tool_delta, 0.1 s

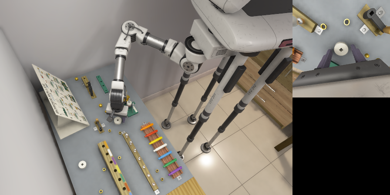R -65 1032 587, 0 100 0, -99 0 13, 60. Base. Camera 1056, 8 81 59, 100 -10 0

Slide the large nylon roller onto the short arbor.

R500500507500500500460 B500500500
